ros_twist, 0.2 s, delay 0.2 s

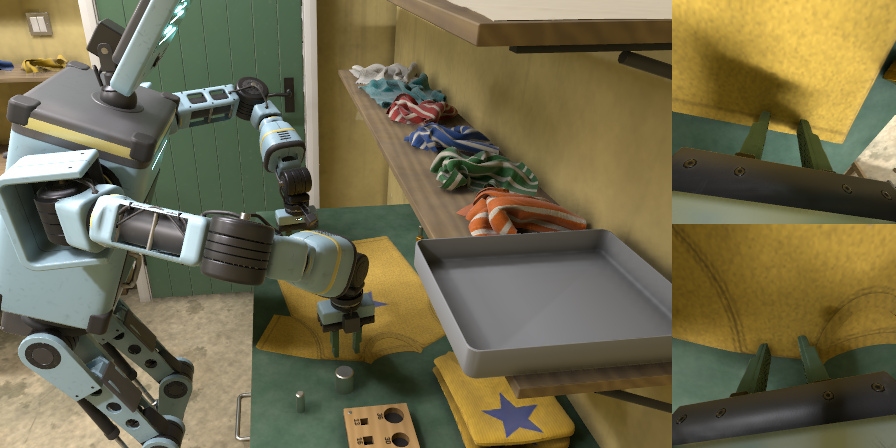R 529 -233 819, 1 0 -100, 98 19 1, 35. L 446 202 817, 0 0 -100, -98 -19 0, 35. Base. Camera 411 -1126 1600, 9 88 -47, 99 -11 0

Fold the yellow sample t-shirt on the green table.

right_twist: {linear: {x: -0.001, y: 0.001, z: -0.018}, angular: {x: 0.00, y: 0.00, z: 0.00}}
right_gripper: {position: 0.035}
left_twist: {linear: {x: -0.005, y: 0.000, z: -0.008}, angular: {x: 0.00, y: 0.00, z: 0.00}}
left_gripper: {position: 0.035}
cmd_vel: {linear: {x: 0.000, y: 0.000}, angular: {z: 0.00}}
